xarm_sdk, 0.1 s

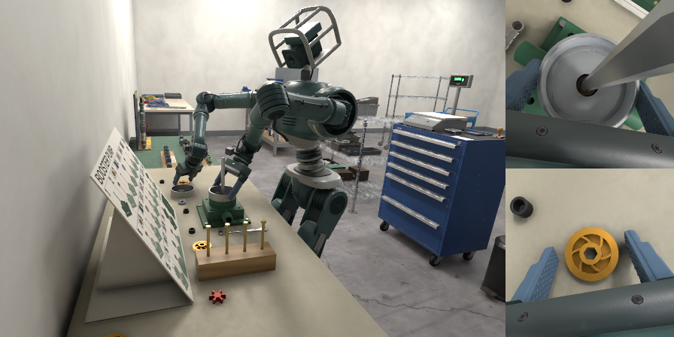R 454 -307 17, 18 -57 -81, -95 -30 0, 74. L 410 83 97, 59 10 -80, 17 -99 1, 99. Base. Camera 819 1100 523, -44 -85 -29, -89 45 4
right.set_servo_cartesian([453.7, -306.8, 16.9, 179.7, -36.3, -72.1])
right.set_gripper_position(572)
left.set_servo_cartesian([410.3, 82.6, 97.2, 179.5, -36.6, 10.2])
left.set_gripper_position(764)
base.move(0.0, 0.0, 0.0)

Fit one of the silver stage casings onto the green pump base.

right.set_servo_cartesian([453.7, -306.7, 17.2, 179.7, -36.3, -72.1])
left.set_servo_cartesian([410.3, 82.5, 97.2, 179.7, -36.9, 10.0])
left.set_gripper_position(690)
base.move(-0.1, 0.0, 0.0)
